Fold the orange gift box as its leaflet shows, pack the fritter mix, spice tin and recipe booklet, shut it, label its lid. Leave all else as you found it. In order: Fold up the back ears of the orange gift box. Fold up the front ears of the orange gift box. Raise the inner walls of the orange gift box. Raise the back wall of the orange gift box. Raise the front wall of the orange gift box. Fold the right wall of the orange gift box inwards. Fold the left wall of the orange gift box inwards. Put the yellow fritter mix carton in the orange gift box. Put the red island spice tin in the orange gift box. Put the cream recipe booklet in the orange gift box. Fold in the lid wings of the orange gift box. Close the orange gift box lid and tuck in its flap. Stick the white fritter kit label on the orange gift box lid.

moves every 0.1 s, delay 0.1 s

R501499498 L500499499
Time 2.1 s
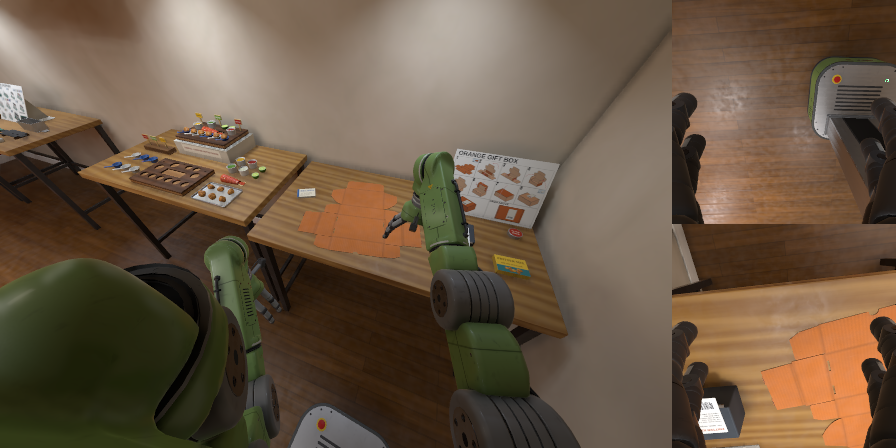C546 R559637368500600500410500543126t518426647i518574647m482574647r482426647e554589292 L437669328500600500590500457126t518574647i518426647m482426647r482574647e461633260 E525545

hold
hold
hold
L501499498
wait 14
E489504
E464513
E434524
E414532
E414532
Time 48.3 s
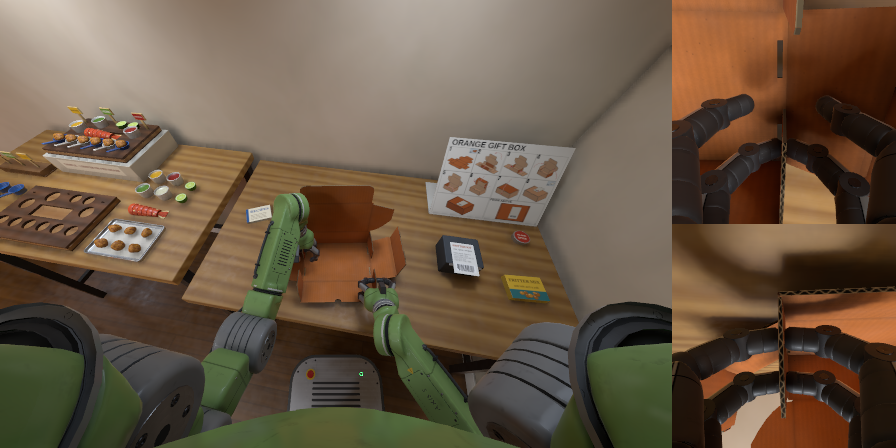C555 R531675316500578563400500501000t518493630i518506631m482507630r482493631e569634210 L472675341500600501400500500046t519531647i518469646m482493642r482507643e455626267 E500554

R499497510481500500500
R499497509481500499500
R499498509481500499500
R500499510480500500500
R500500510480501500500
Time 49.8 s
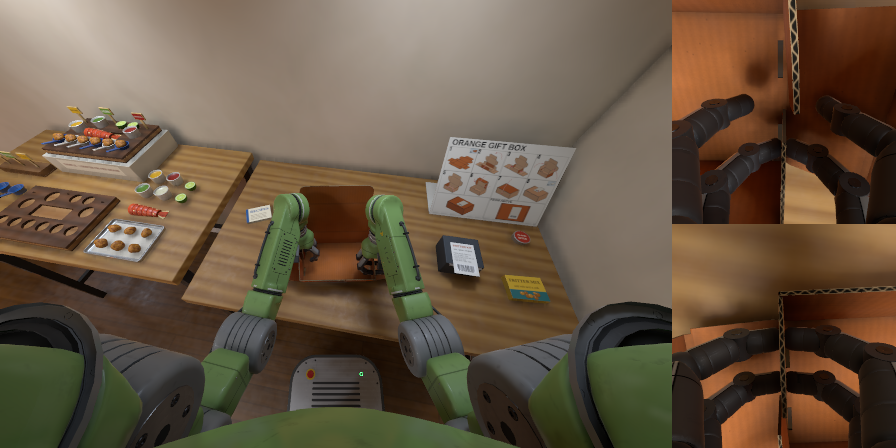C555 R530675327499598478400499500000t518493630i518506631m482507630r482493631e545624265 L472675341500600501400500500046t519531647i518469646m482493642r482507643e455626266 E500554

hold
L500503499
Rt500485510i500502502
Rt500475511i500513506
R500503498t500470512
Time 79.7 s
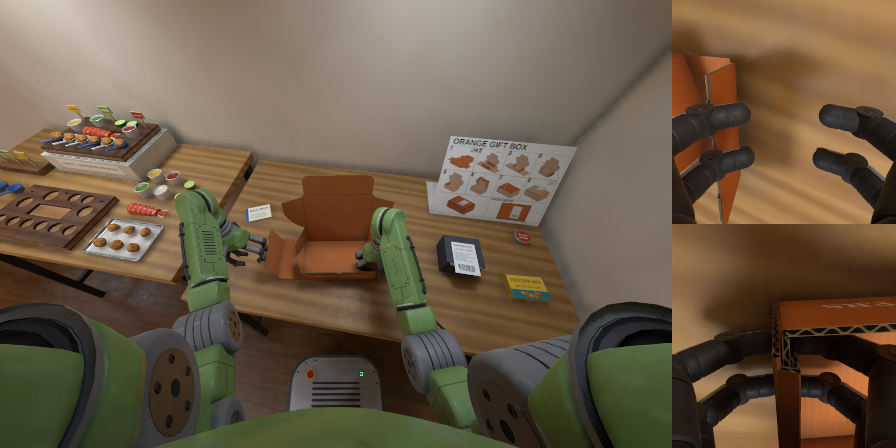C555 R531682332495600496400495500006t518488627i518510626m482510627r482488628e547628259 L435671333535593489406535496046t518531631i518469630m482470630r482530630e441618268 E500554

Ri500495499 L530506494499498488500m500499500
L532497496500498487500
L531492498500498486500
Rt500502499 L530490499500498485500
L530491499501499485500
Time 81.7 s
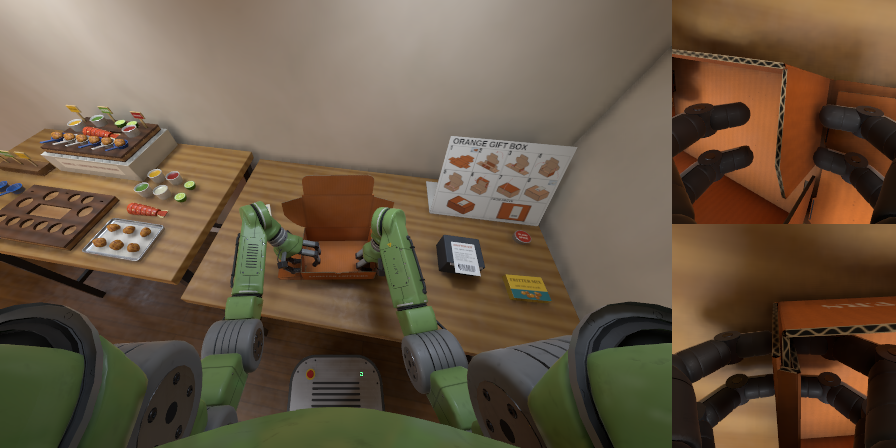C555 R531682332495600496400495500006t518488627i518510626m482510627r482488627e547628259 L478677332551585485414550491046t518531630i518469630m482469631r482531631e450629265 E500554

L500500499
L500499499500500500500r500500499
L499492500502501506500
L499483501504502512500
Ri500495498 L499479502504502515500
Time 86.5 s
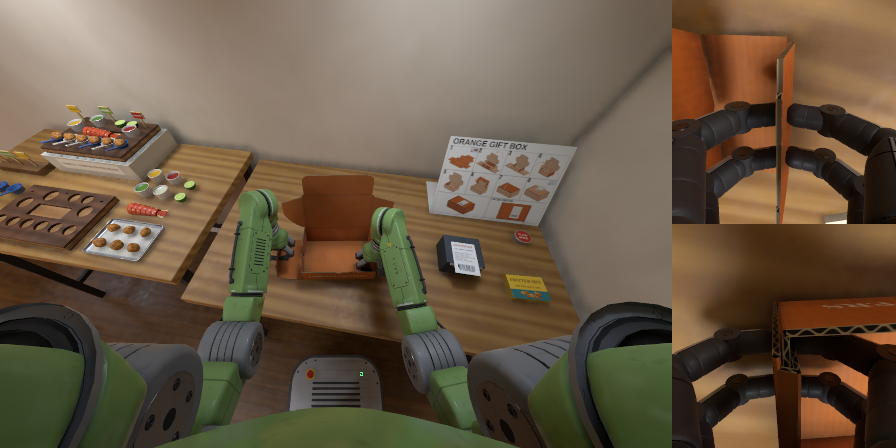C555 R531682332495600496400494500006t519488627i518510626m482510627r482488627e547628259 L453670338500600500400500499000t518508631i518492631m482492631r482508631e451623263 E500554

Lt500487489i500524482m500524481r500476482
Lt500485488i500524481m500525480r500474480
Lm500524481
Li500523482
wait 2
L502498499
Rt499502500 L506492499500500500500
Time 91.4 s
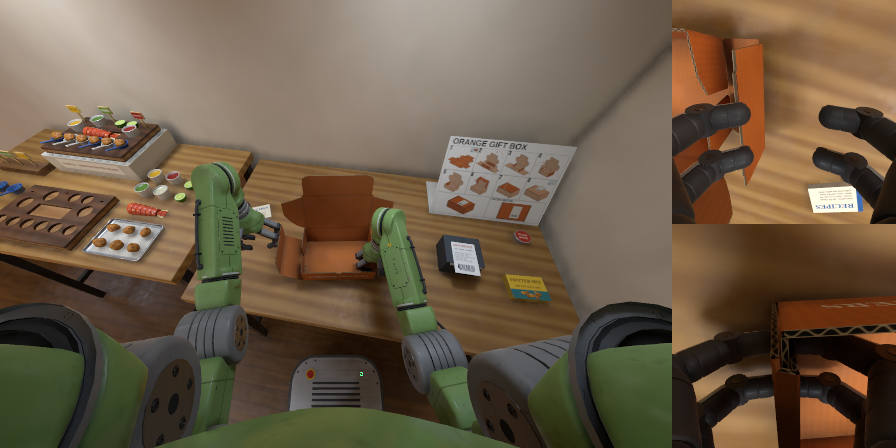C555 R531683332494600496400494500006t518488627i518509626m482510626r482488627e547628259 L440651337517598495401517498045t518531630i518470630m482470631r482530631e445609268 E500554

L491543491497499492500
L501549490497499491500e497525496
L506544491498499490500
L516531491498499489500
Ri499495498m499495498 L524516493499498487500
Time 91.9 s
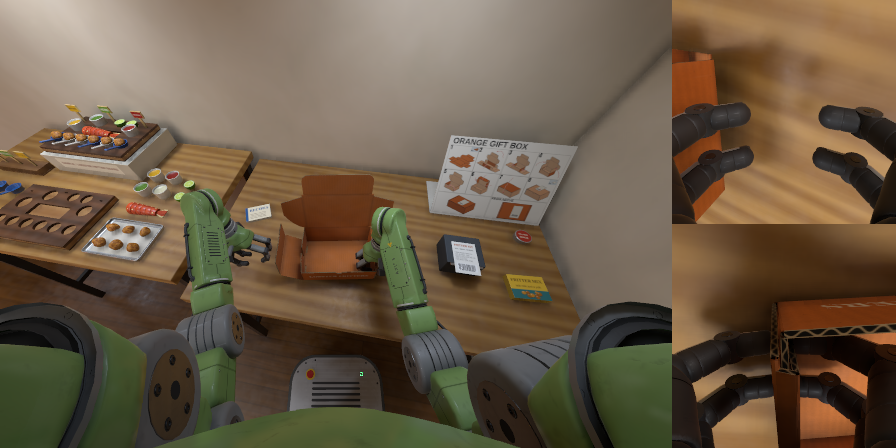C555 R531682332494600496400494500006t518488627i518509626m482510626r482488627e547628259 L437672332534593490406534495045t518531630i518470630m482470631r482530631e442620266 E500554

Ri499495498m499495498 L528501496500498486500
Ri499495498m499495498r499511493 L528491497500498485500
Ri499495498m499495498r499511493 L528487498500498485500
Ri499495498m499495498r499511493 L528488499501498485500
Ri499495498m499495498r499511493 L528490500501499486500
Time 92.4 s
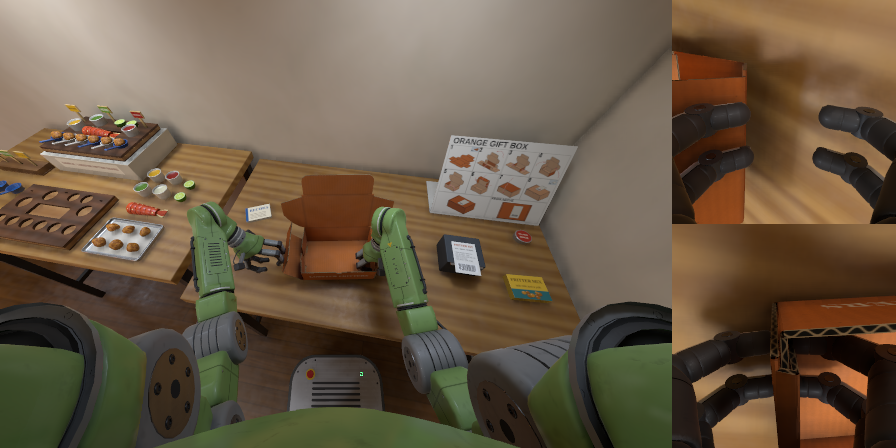C555 R531682332495600496400494500006t518488627i518509626m482510626r482488627e547628259 L453670331558581491418557492045t518531630i518470630m482470631r482530631e443623264 E500554

Ri499495498m499495498r499511493 L529492500502499488500
Ri499495498m499495498r499511493 L530494500
Ri499495498m499495498r499511493 L530497499502500499500
Ri499495498m499495498r499511493 L530499500502500504500m500499501
Ri499495498m499495498r499511493 L528501501501501507500m500499501
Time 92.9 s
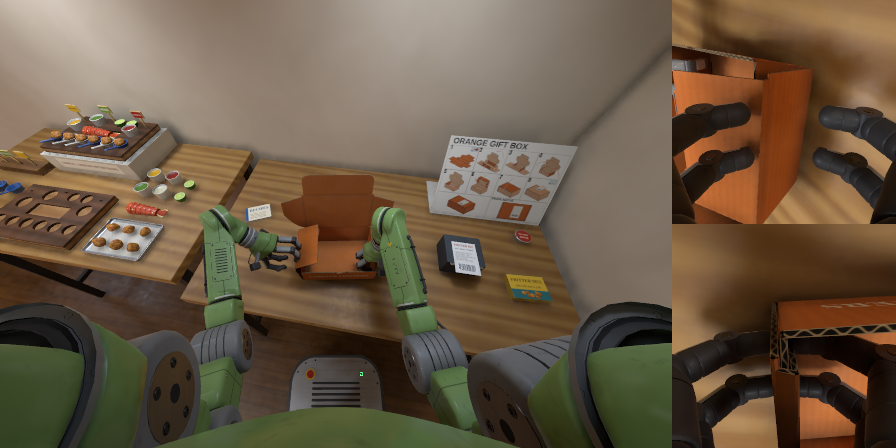C555 R531682332495600496400494500006t518488627i518509626m482510626r482488627e547628259 L470667332566575494425566493045t518531630i518470630m482470630r482530631e447628261 E500554

Ri499495498m499495498r499511493 L524503502499501509500m500499501
Ri499495498m499495498r499511493 L519505502498501510500
Ri499495498m499495498r499511493 L511510501497501508500
Ri499495498m499495498r499511493 L504515500496501505500
Ri499495498m499495498r499510493 L501517500495500504500
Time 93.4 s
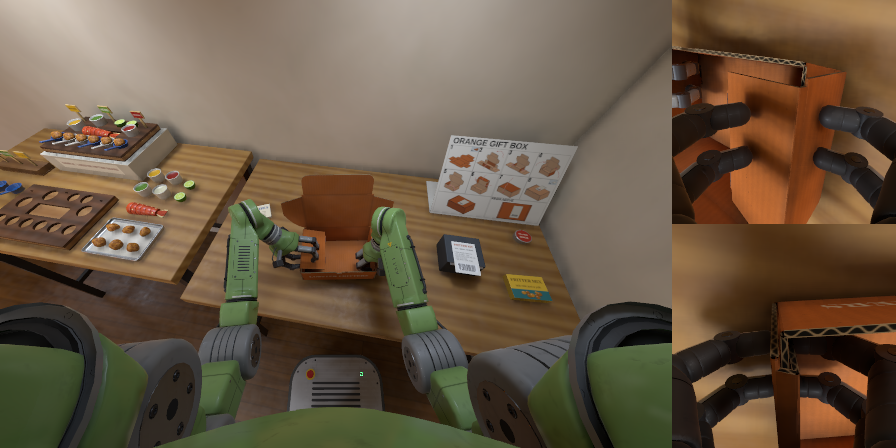C555 R531682332495600496400494500006t518488627i518509626m482510626r482488627e547628259 L478670333555583490416554492046t518531630i518470630m482469631r482531631e449628263 E500554

Ri499495498m499495498r499511493 L501517500496500503500
Ri499495498m499495498r499511493 L501510500497500502500t501499501
Ri499495498m499495498r499511493 L500504499499500501500
Ri499495498m499495498r499511493 Lm500501500
Rt501502499i499495498m499495498r499510493 Lm500502500
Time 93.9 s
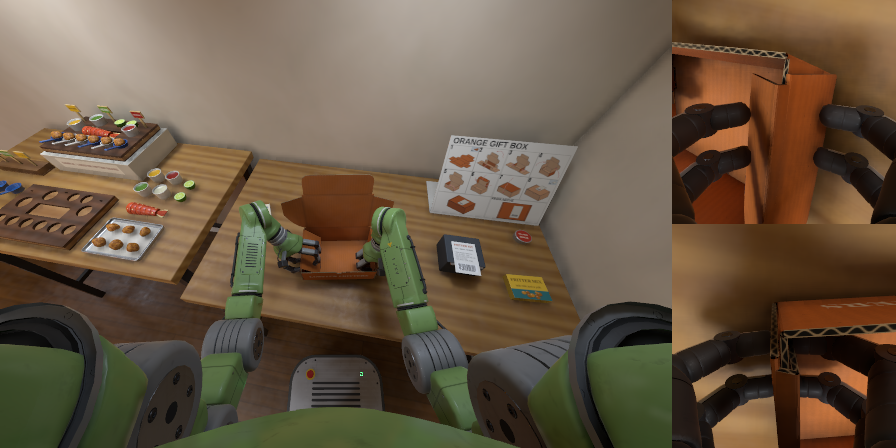C555 R531682332494600496400494500006t518488627i518509626m482510626r482488627e547628259 L478676333552584486414551490045t519531631i518470630m482468631r482531631e450629265 E500554

Ri499495498m499495498r499510493
Ri499495498m499495498r499510493 Li500504500m500501500r500495500
Ri499495497m499495498r499511493 L499501498498500500500i500505500
Ri499494497m499495498r499511493 L498502497497500500500r500499500
Ri499494497m499494498r499511492 L498502497497500501500i500505501m500499500
Ri499494497m499494498r499511492 L498503497497500501500t500497499i500503499m500503499r500497499
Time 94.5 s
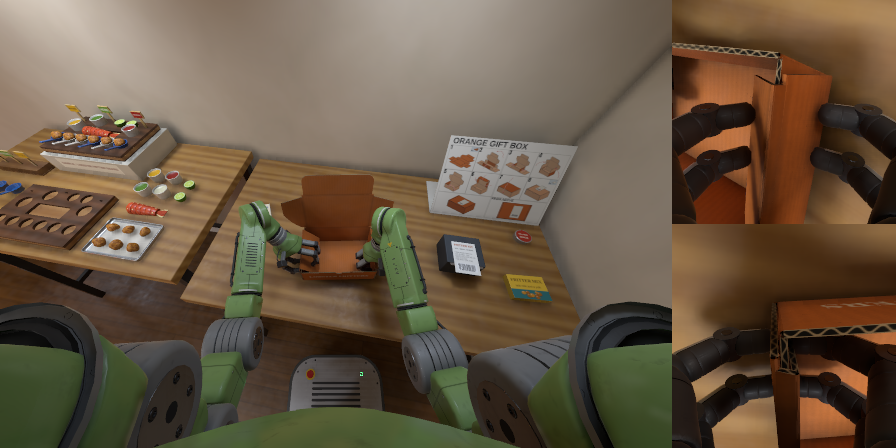C555 R531682332494600496400494500006t519488627i518509626m482510626r482488627e547628259 L477677332551584483414550488040t519530631i518474631m482468631r482528631e449628266 E500554

Rt500503499i499494497m499494498r499511493 L498503497t500490496i500513494m500515495r500485494
Ri499494497m499494498r499511493 L497502497498500500500t500484493i500522488m500525489r500476488
Ri499494497m499494497r499511492 L497501497497500500500t499484492i500525485m500526486r500475485
Ri499494498m499494498r499511493 L497501498498501500500t499488495i500522487m500522488r500478488
Ri499494498m499494498r499511493 L498501499499501500500t500493498i500517490m500515492r500483493
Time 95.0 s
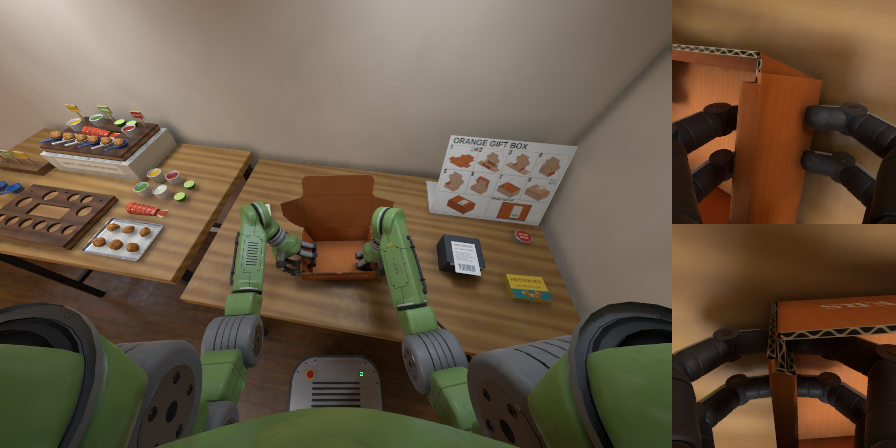C555 R531682332495600496400495499006t519487628i518509626m482510626r482488627e547628259 L475678331550584479414548485015t518516625i518486626m482484625r482516624e449628267 E500554

Ri499494498m499494498r499511493 L499501499t500497501i500512493m500507498r500489498
Ri499494498m499494498r499511493 L499501499r500490499
Rm499494498r499511493 L499502498
Rm499494498r499511493 L499502499r500489497
Ri499494497m499494497r499510493 L498502499t500498499m500507496
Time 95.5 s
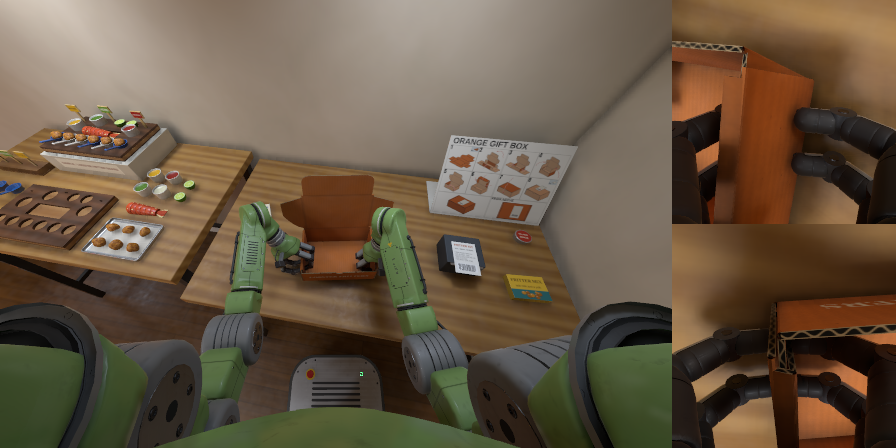C555 R531682332494600496400494499006t519487628i518509626m482510627r482488627e547628259 L474680331550584478413547485010t518513625i518488627m482487625r482513625e449628267 E500554

Ri499494497m499494497r499510493 L498501499i500512491
Ri499494497m499494497r499510493 L497501499
Ri499494497m499494497r499510493 Li500513491r500490497
Ri499494497m499494497r499510493 L498501499
Ri499494497r499510493
Ri499494497r499509493 Li500513490
Ri499494497
Ri499494497
Ri499494497
Ri499494497m499493497r499510493 Lr500491498
Ri499494497m499493497 L498503499
Ri499494497m499493497 L498506499
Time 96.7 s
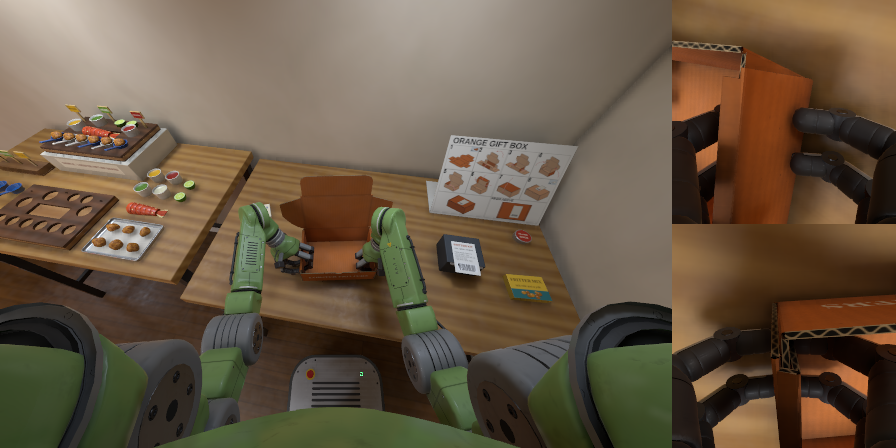C555 R531682332494600496400494499006t519488627i518510626m482510627r482489627e547628259 L474680331550584479413547485010t518512625i518487626m482486626r482512624e449628268 E500554

Ri499494497m499493497 L498509499
Rm499493497 L498512499m499508496
Rr499510494 L498514498i500512492m500510494r500490496
L497517498m500510495r500491497
L497518498i500513494
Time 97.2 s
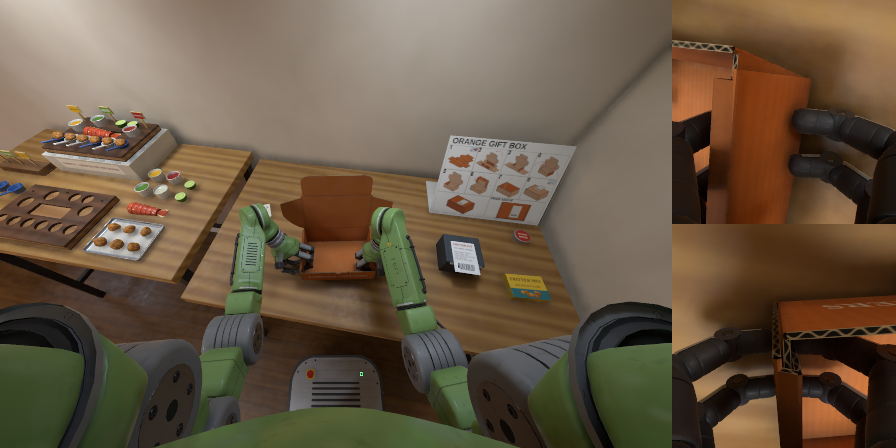C555 R530682333494600497400494499006t519488627i518510626m482510627r482489627e546628260 L473682332549585480413548487010t518512624i518486625m482485625r482511622e448629269 E500554

L497517498r500492499
hold
Rr499509494
R501502501
L498517498t500502502i500510496m500507498r500495502
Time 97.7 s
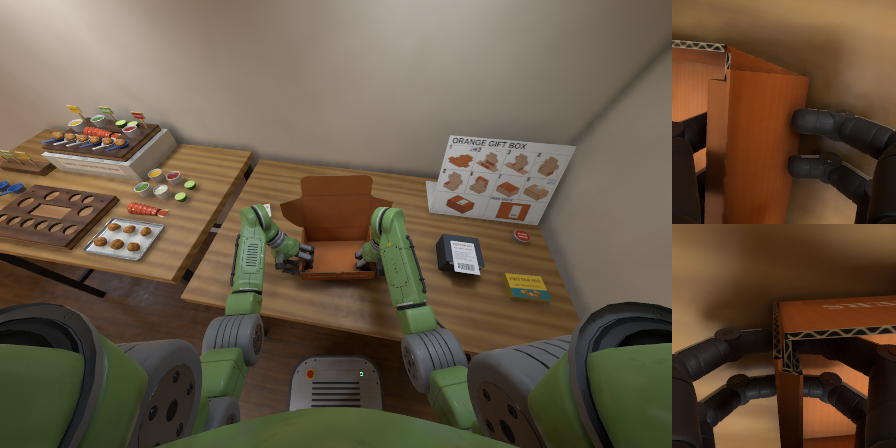C555 R530682333494600497400494499006t519488627i518510626m482511627r482489627e546628260 L473682333549585481413547487010t518512624i518486625m482485625r482511621e448629269 E500554

L498519498t500505503i500506498m500503499r500499503
L498520497t500506503i500503499m500500501r500501504
Lt500505502i500502500m500500501r500503505
L498519496t500504501i500501500m500499501r500505505
Lt500505502i500497502m500497502r500509507
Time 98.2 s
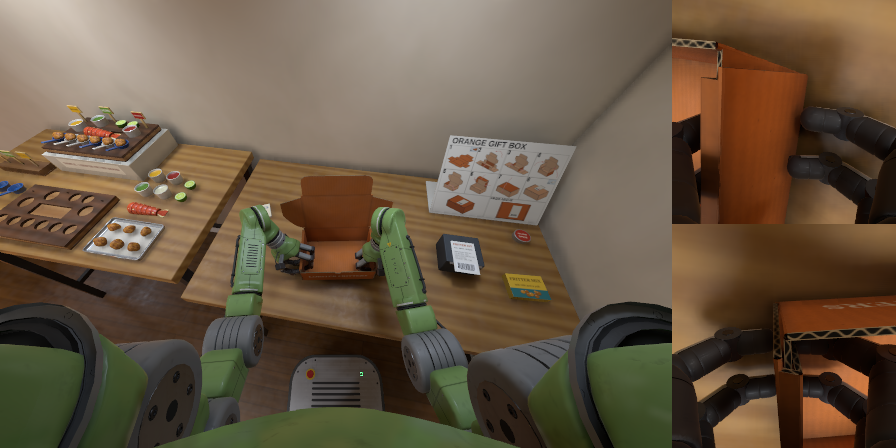C555 R531682333494600497400494499006t519488627i518510626m482510627r482489627e546628261 L473682333549586483413547488018t518519627i518485627m482480627r482510622e448630268 E500554

Lt500507502i500493502m500495502r500512507
Li500494502m500497502r500513508
hold
Rt499501499
Lr500513507
L499514496
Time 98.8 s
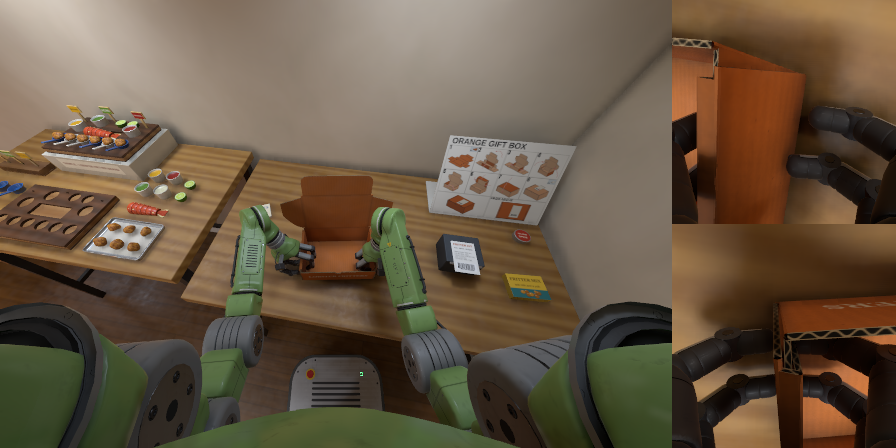C555 R531682333494600497400494500006t519488627i518510626m482510627r482489627e547628260 L473683333549586482413547488029t518523628i518478629m482472629r482510622e448630268 E500554

L499506496t500502502i500499501r500514508
L499499496i500497501m500503501r500514508
L500495497r500514507
L501493498t500500501i500497501r500512505
Rt500502499 L502492498r500510503
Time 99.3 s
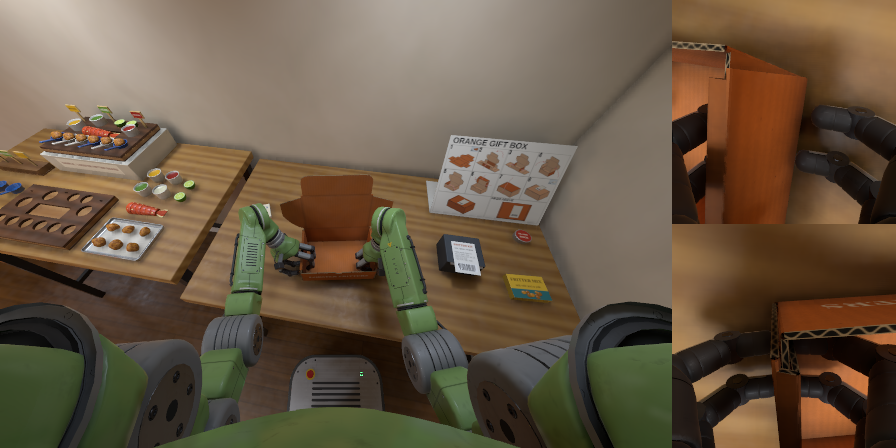C555 R531682332494600497400494500006t518488627i518510626m482510627r482489627e547628259 L474680331549585479413547487034t518525630i518476630m482474630r482521629e449628267 E500554

L502492499m500501500r500505501
Lm500501500r500501500
Lr500498499
Lm500502500
hold
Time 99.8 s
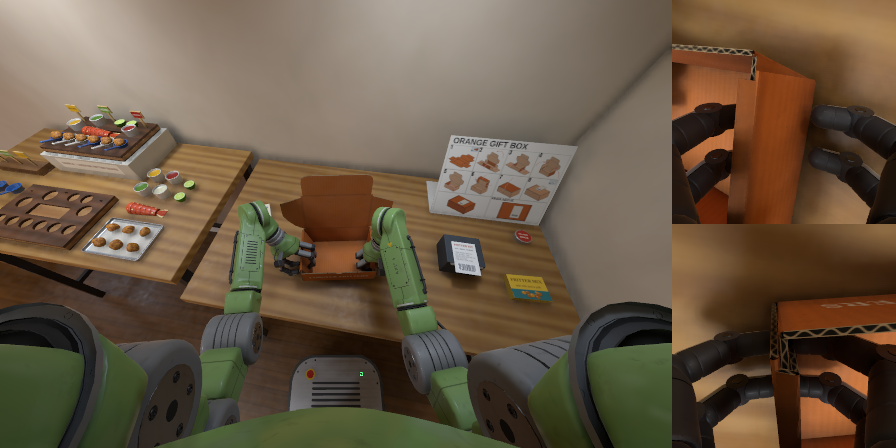C555 R531682332494600497400494500006t518488627i518510626m482510627r482489627e547628259 L474678331550584478413548486035t518525631i518475630m482474631r482526630e449628268 E500554

Lt500496500i500504500m500501500r500496500
L500501498500499500500t500495500i500505500r500495500
L500502497i500505500
L500503497t500497500i500499500m500500499r500495500
L500503498500499500500r500495500
L500503498t500498500
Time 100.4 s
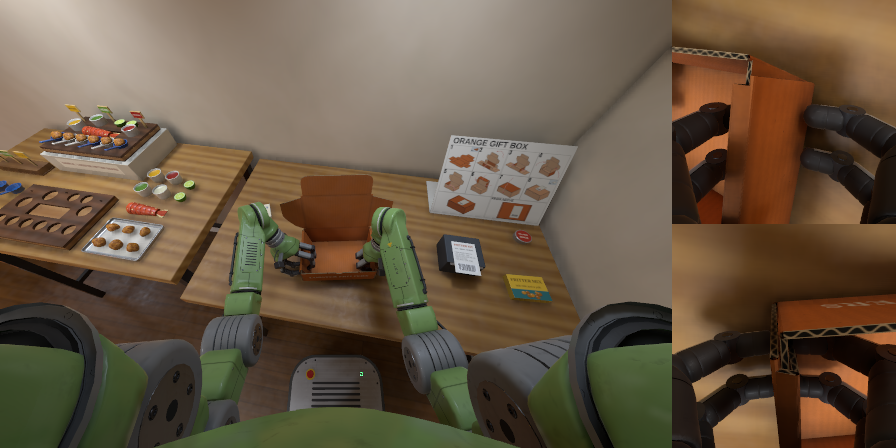C555 R531682332494600497400494500006t518488627i518510626m482510627r482489627e547628259 L474679330550584479414548485028t518520631i518476631m482474631r482519630e449628267 E500554

Ri499494497r499509494 L499503498t500498500r500495500
Ri499494497r499509494 L499502499t500497500r500495500
Ri499494497r499509494 L499502499r500495500
Ri499494497r499509494 L499502499t500498500r500500501
Ri499494497r499509494 L499502499t500498500r500501500
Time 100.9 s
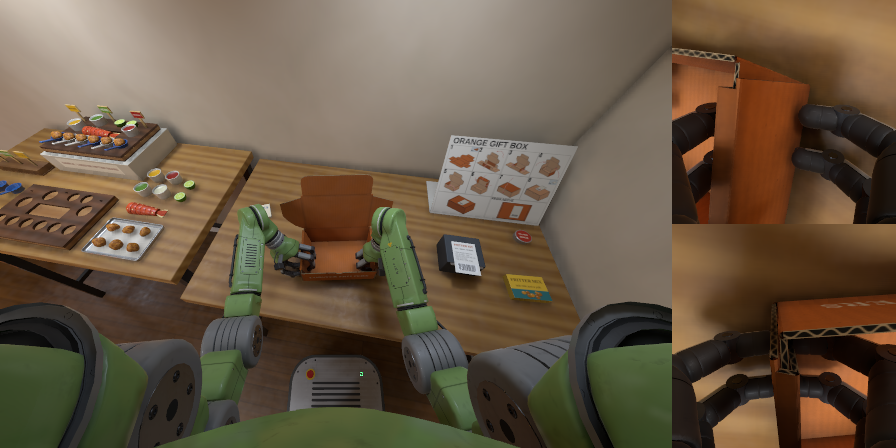C555 R531682332494600497400494500006t518488627i518510626m482510627r482489627e547628259 L474681330551584479414548485025t518516631i518475631m482473631r482514631e449629266 E500554

Ri499494497m499493496r499509494 Lt500498500
Ri499494497m499493496r499509494 Lt500498500
Ri499493497m499493496r499509494 Lt500498500
Rm499492496r499510494 L500501499t500498500
Rm499492496r499510494 L500504499
Rm499492496r499510494 L500507499t500498500
Rm499492496r499510494 L500509499t500498497i500509496m500509497r500494497
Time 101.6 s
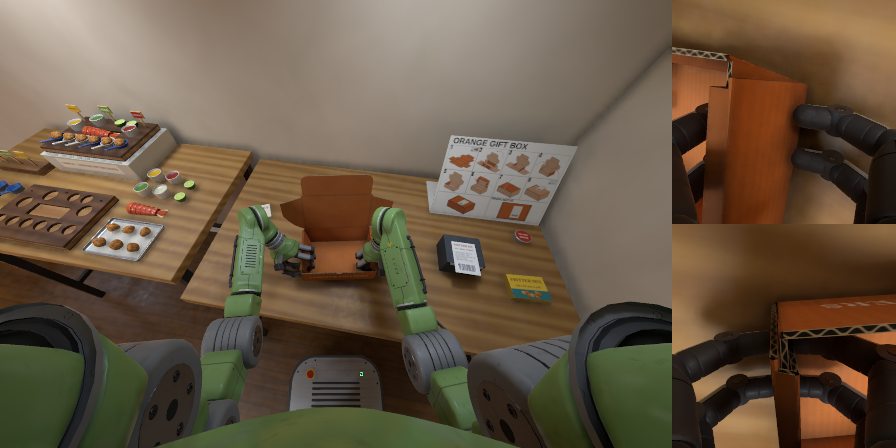C555 R531682333494600497400494500006t518488627i518509626m482510627r482488627e547628259 L474681330550584480414548485022t518513631i518475631m482473631r482513629e449629267 E500554

Ri499493496m499493496r499510494 L500511499i500511495m500511496r500493497
Ri499493496m499493496r499510494 L500514499t500501498i500505498m500506498r500499500
Ri499493496m499493496r499509494 L500516498t500501500m500503500r500499501
Ri499493496m499493496r499509494 L500518498r500499501
Ri499493496m499493496r499509494 L500520498
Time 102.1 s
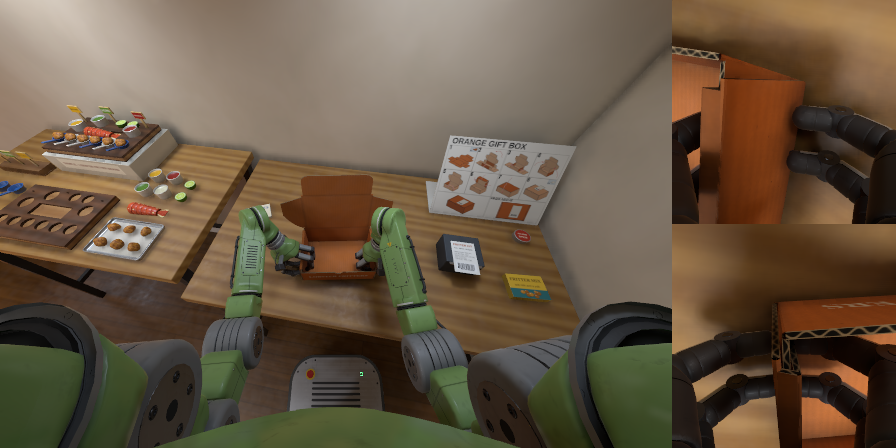C555 R531682333494600497400494500006t518488627i518510626m482510627r482488627e547628261 L473682332548586482413546486017t518513629i518480629m482475629r482510627e449630267 E500554

Ri499493496m499493496r499510494 Li500501500
Ri499493496m499493496r499510494 L500519497
Ri499493496m499493496r499510494
Ri499493496m499493496r499510494
Ri499493496m499493496r499510494
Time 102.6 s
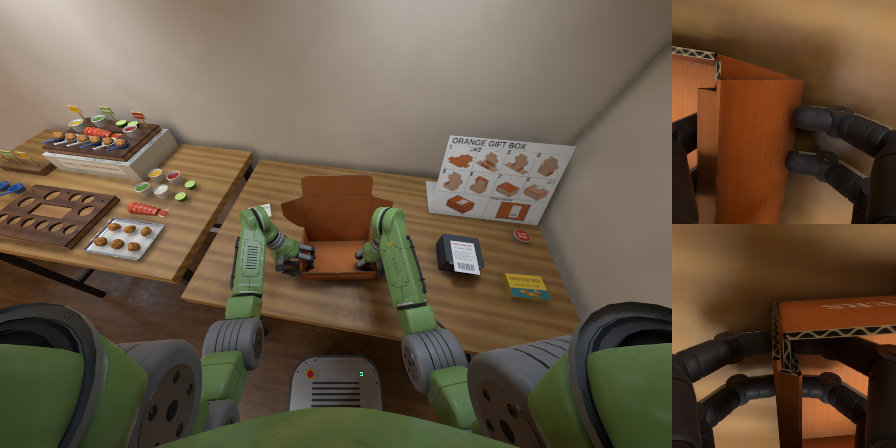C555 R531682333494600497400494500006t518488627i518510626m482510626r482488627e547628261 L473682332548586483412546487017t518513629i518480629m482473629r482509626e449630267 E500554

Ri499493496m499493496r499510494
Ri499493496m499493496r499510494
Ri499493496m499492496r499510494
Ri499493496m499492496r499510494
Ri499493496m499492496r499510494
Ri499493496m499493496r499510494
Ri499493496m499493496r499510494
Ri499493496m499493496r499510494
Ri499493496m499492496r499510494
Ri499493496m499492496r499510494
Ri499493496m499492496r499510494
Rt501502500i499493496m499492496r499510494
Ri499493496m499492496r499509494
Ri499493496m499492496r499509494
Ri499493496m499493496r499509494
Ri499493496m499493496r499509494
Ri499493496m499493496r499509494
Ri499493496m499493496r499509494
Ri499493496m499493496r499509494
Ri499493496m499493496r499509494
Ri499493496m499493496r499509494
Ri499493496m499493496r499509494
Ri499493496m499493496r499509494
Ri499493496m499493496r499509494
Ri499493496m499493497r499509495
Ri499493496m499493497r499509495
Ri499493496m499493497r499509495 L501515497
Ri499493496m499493496r499509495 L501511497
Ri499493496m499493496r499509495 L501507497
Ri499493496m499493496r499509495 L502503497
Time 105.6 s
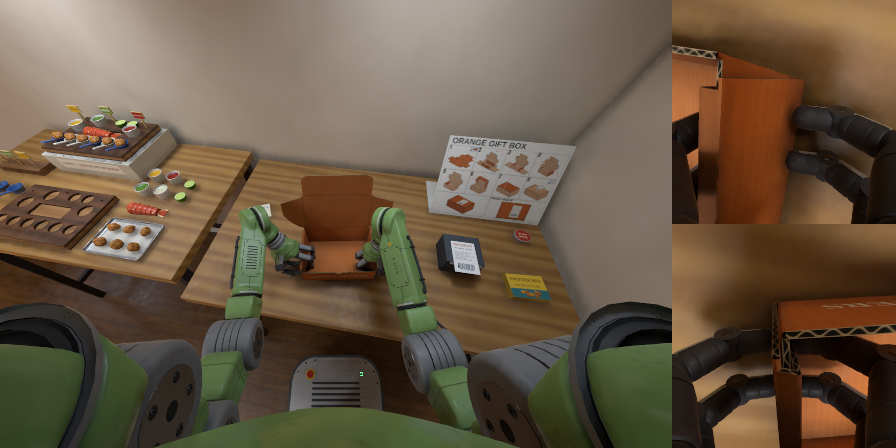C555 R531682333494600496400494500006t519488628i518510626m482510626r482488627e547628259 L473682331548586482412546486017t518513629i518480629m482475629r482510627e449630266 E500554

Ri499493497m499493497r499509495 L502500497
Ri499493497m499493497r499509495 L502497497
Ri499493497m499493497r499509495 L501496497
Ri499494497m499493497r499509495 L501498498i500502499r500497499
Ri499494497m499493497r499509495 Li500503498m500502499r500496498
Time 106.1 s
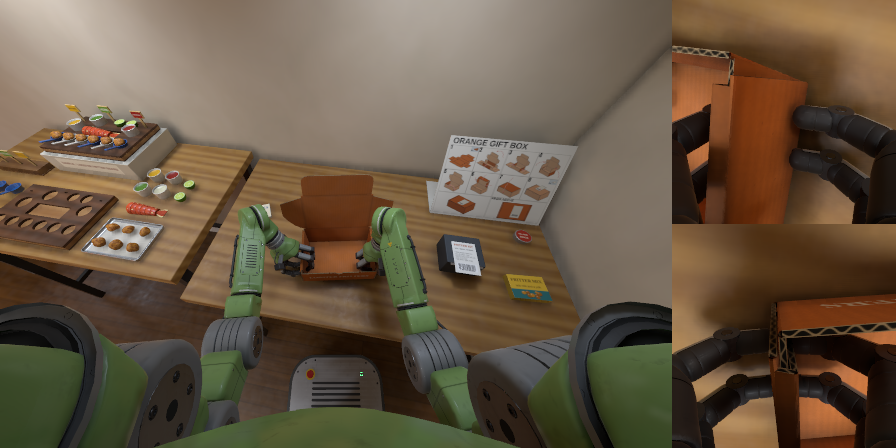C555 R531682332495600496400494499006t519488628i518509626m482510627r482488627e547627259 L474680330550584479413548485017t518513629i518480629m482478629r482512629e449629266 E500554

Ri499494497m499493497r499509495 Lt500499499i500504498m500503499r500495498
Ri499494497m499493497r499508495 Lt500498499i500505498m500504499r500494497
Ri499494497m499493497r499508495 Li500505498m500504499r500493497
Ri499494497m499494497r499508496 Lt500498499m500504498r500492496
Ri499494497m499494497r499508496 Lt500498499i500504498
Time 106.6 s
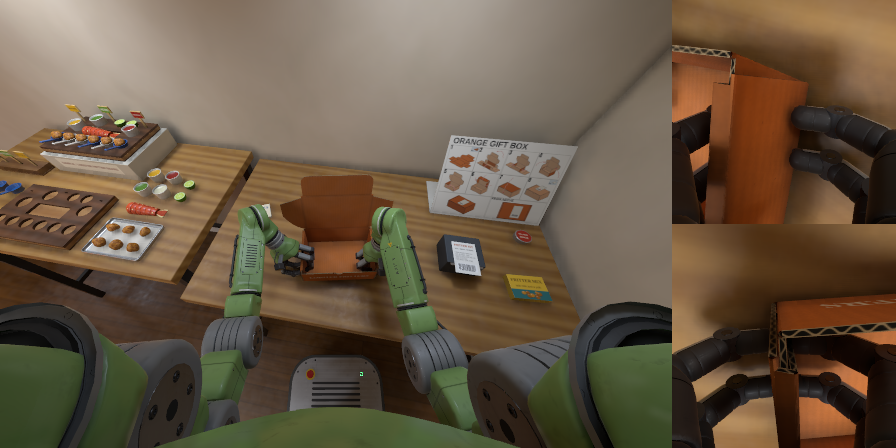C555 R531682332495600496400494499006t519487628i518509626m482510627r482488627e547628259 L474681330550584479413548485013t518512628i518483629m482481628r482512629e449629266 E500554

Ri499494497m499494497r499508496 Lt500497498i500505497m500504498r500491495
Ri499494497m499494497r499508496 Lm500504499r500490495
Ri499494497m499494497r499508496 Lt500497498i500505497r500489494
Ri499494497m499494497r499508496 L501502499t500496498i500506497m500504499
Ri499494497m499494497r499508496 L501505499i500507496m500505498r500488493
Ri499494497m499494497r499508496 L501508499t500496498m500506498r500487493
Ri499494497m499494497r499508495 L501510499i500508496m500507498r500487493
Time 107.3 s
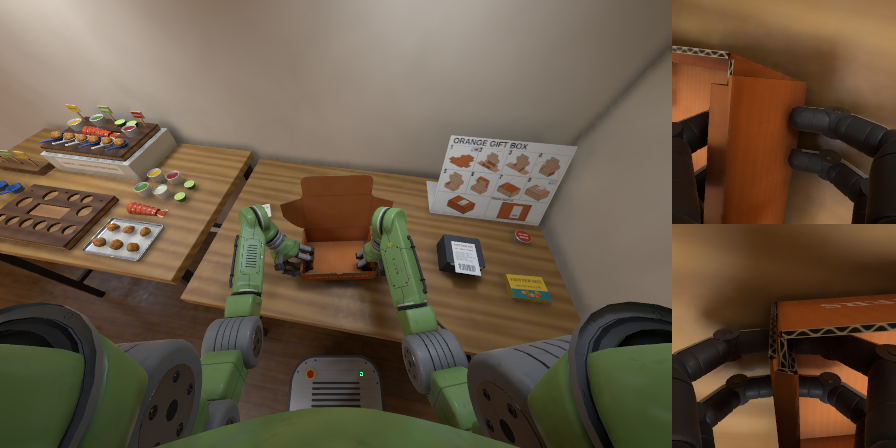C555 R531682333495600497400495499006t519488628i518509626m482510627r482488627e547628259 L474681330550584480413547485011t518510627i518484628m482482627r482511628e449629267 E500554

Ri499494497m499494497r499508495 L501513499t500495499i500509495m500508497r500487493
Ri499494497m499494497r499508495 L501516499t500495498i500510494m500509496
Ri499494497m499494497r499508495 L502519498i500511494m500510496r500486493
Ri499494497m499494497r499508495 L502521498
Ri499495497m499494497r499508495 L502521498
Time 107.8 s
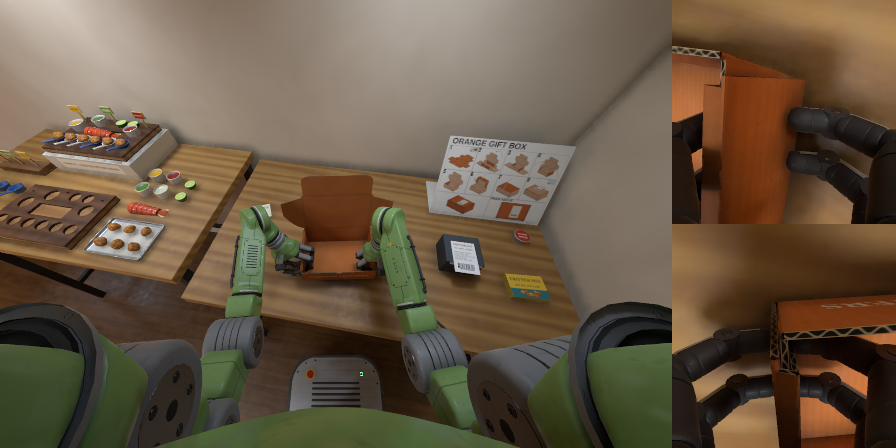C555 R531682334495600497400495499006t519488628i518509626m482510627r482488627e547628261 L474682332549585482413547487010t518509625i518484627m482482626r482510626e449630268 E500554

Ri499495497m499494497r499508495
Ri499495497m499494497
Rt500502498i499494497m499494497
Ri499494497m499494497
Ri499494497m499494497
Rt499503499i499494497m499493497r499509495
Rm499493497r499509495 L502521497t500495500i500512494m500511496
